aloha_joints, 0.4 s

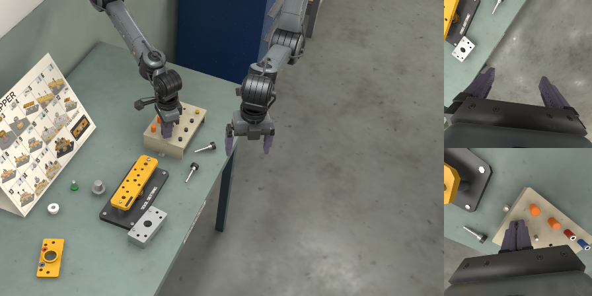R joints -30 17 -25 109 -4 -75 -72, 193 -161 73, 0 0 -100, -96 -27 0, 6. L joints 20 -8 -27 90 6 -111 22, 490 29 293, 0 0 -100, 0 100 0, 94. Torso joints 711. Base. Camera 1592 -303 1461, -68 16 -72, 14 99 8
[0.349, -0.136, -0.467, 1.572, 0.108, -1.945, 0.383, 1.00, -0.528, 0.297, -0.433, 1.905, -0.067, -1.305, -1.258, 0.07, 0.711, 0.000, 0.000, 0.000]

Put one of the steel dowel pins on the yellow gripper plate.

[0.349, -0.136, -0.467, 1.571, 0.108, -1.945, 0.383, 1.00, -0.545, 0.293, -0.413, 1.964, -0.081, -1.349, -1.261, 0.00, 0.711, 0.000, 0.000, 0.000]
